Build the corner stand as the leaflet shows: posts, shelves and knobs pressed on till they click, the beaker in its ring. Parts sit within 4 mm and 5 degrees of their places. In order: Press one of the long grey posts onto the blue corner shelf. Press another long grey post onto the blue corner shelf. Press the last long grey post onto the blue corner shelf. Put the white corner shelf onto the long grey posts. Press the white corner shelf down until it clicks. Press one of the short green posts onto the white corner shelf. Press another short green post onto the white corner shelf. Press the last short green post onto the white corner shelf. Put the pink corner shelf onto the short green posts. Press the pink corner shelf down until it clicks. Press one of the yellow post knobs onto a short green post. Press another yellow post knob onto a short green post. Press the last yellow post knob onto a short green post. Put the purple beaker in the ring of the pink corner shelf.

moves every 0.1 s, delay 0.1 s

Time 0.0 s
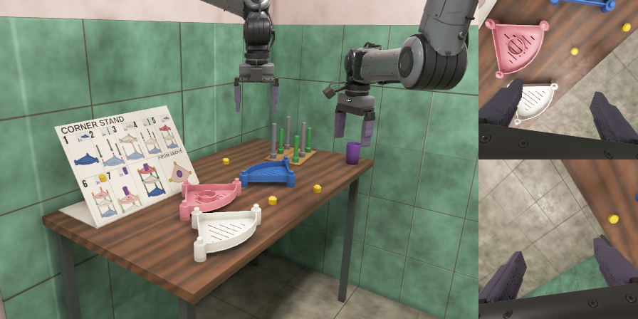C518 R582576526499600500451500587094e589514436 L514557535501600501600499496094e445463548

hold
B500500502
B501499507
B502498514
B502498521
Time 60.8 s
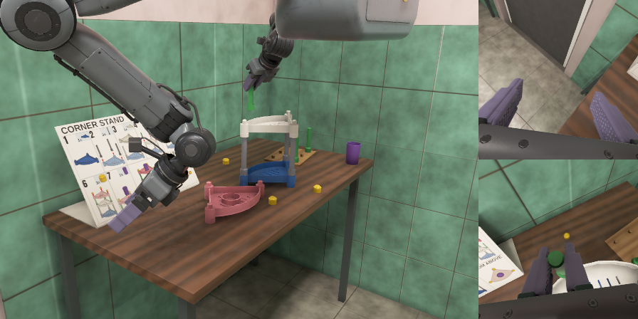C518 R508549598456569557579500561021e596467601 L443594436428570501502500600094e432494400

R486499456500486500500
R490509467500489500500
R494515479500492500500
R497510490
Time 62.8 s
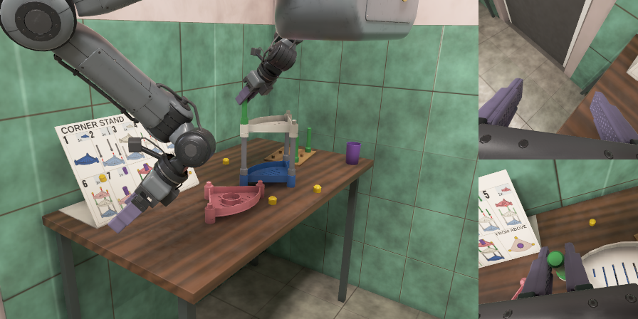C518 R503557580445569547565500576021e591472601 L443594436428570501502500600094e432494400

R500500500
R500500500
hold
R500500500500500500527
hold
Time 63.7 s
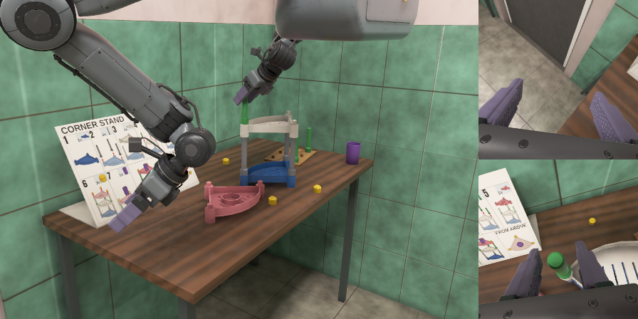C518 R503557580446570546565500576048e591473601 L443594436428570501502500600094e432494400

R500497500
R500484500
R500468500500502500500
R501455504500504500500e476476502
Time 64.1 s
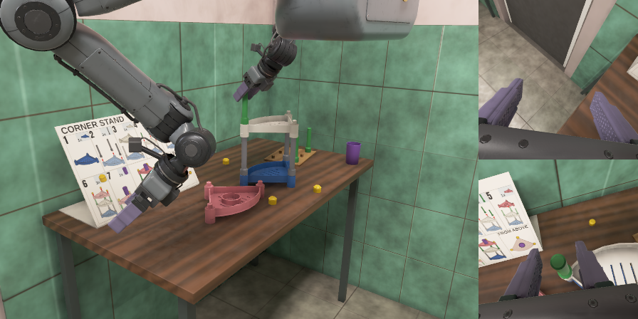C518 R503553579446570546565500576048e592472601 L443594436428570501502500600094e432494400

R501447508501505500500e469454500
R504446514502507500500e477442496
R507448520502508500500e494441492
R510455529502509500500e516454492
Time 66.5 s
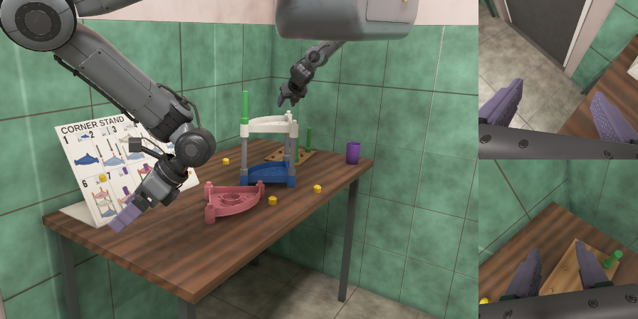C518 R550577666482565574597499524048e616475596 L443594436428570501502500600094e432495400

R543533514501512500500
R542532514501513501500
R539532513501512501500
R531527511500508500500
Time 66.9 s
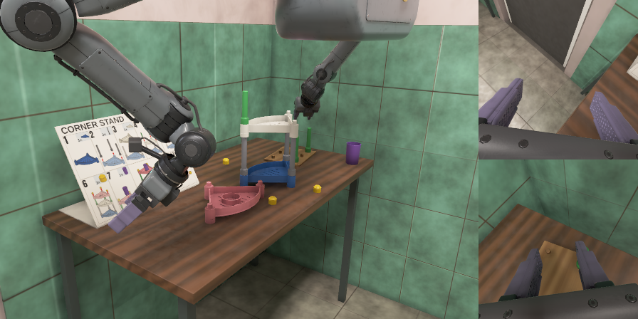C518 R569591673496564577600500506048e612482596 L443594436428570501502500600094e432495400

R522521508500504500500
R511511505
hold
hold
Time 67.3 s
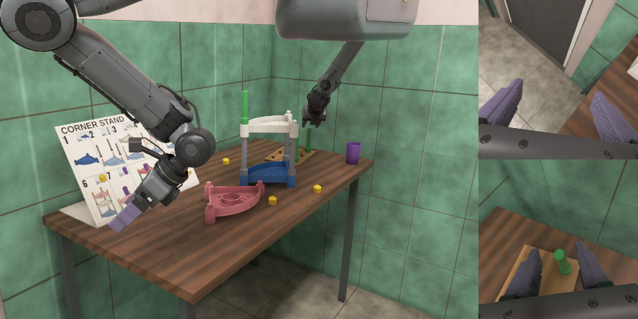C518 R577599676500563577600500500048e609488596 L443594436428570501502500600094e432495400

hold
R500509504
R500519508
R499522509
R500520508
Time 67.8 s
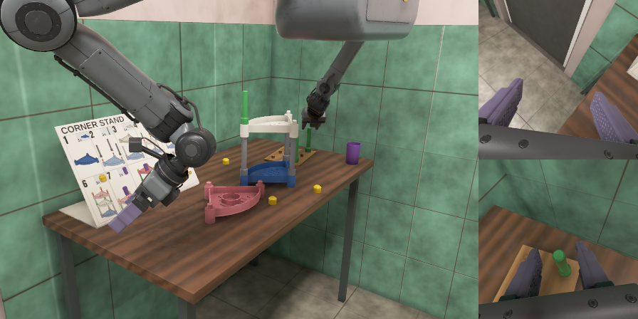C518 R577603678500563577600500500048e605492595 L443594436428570501502500600094e432495400

R501517507500500499500
R501514506
R500508503
R500502501
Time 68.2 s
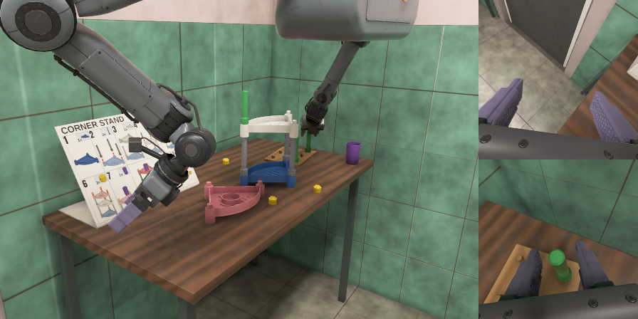C518 R577611681500563577600500500048e598500593 L443594436428570501502500600094e432495400

hold
R500499501500501500460
R500500500500501500460
R500500500500500500460
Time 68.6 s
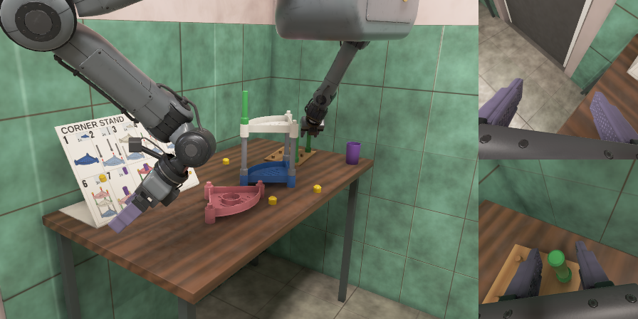C518 R577611682501563577600500500048e597501593 L443594436428570501502500600094e432495400

hold
R500500500500500500466
hold
hold
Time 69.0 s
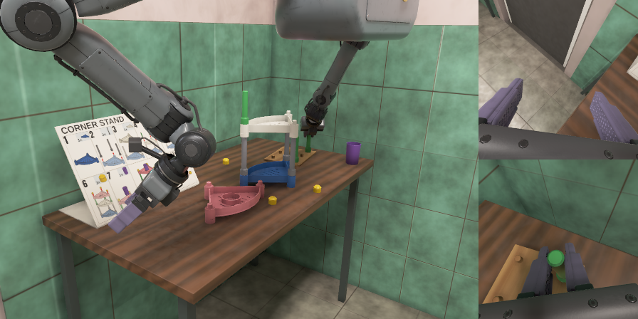C518 R577611682501563577600500500021e597501593 L443594436428570501502500600094e432495400

hold
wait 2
R500490500
R500480500
R500476500500499500500
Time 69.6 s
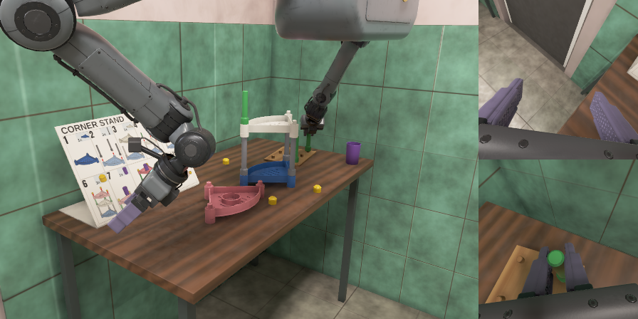C518 R576608681501563577600500499020e599500594 L443594436428570501502500600094e432495400

R497477498500498500500
R486481490500496500500
R475485481500494500500
R469493474500493500500
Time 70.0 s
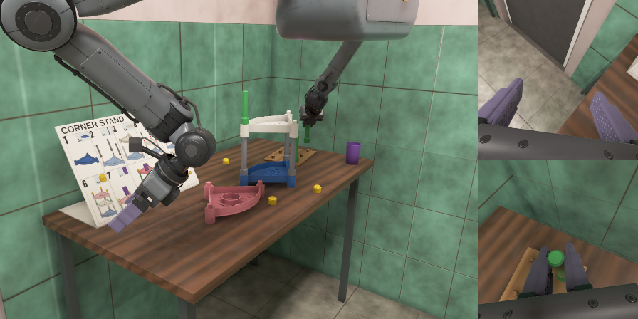C518 R572599678497563577600499504020e606490596 L443594436428570501502500600094e432495400

R470499471500493500500
R476502475500494500500
R483501482500495500500
R491501490500497501500
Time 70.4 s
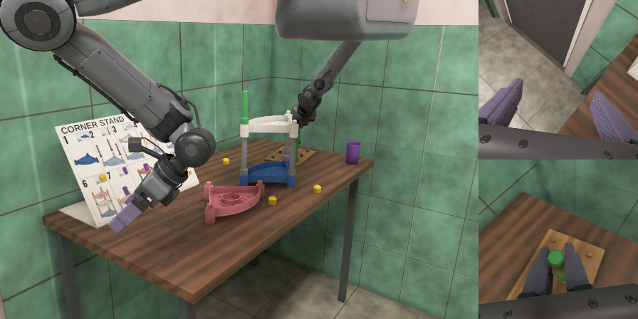C518 R561598667490563577599499513020e608488596 L443594436428570501502500600094e432495400

hold
hold
hold
B499500500
B492499500
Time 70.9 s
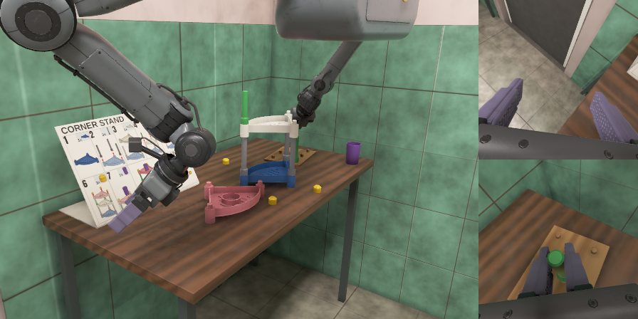C518 R560598665488563577599500515020e608488596 L443594436428570501502500600094e432495400

B479498500
B465498500
B454497500
B446496500
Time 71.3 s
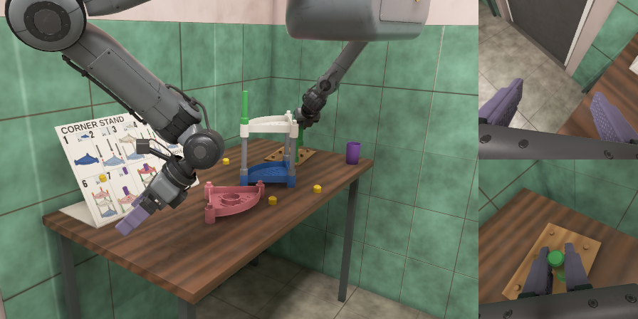C518 R566598661488563577599500515020e615488591 L449594432428570501502500600094e439495395

B442496500
B444496500
B450496500
B459497500
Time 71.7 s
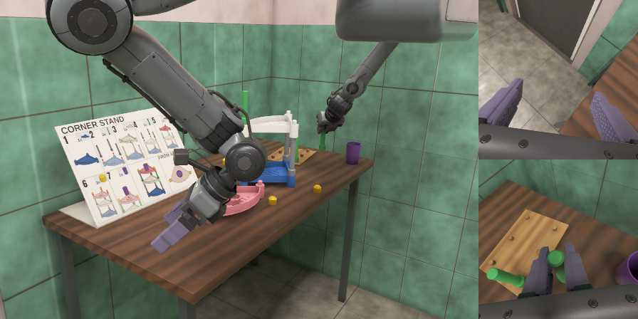C518 R587599645488563576599500515020e635488577 L470594417428570501502500600094e459495380

B471498500
B485499500
hold
hold
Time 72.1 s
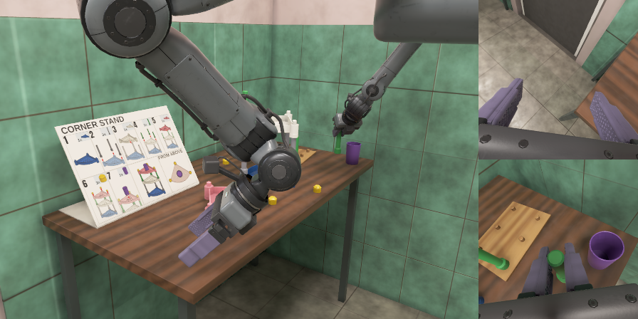C518 R599599637488563576599500515020e646488569 L482594408428570501502500600094e470495372

hold
hold
hold
hold
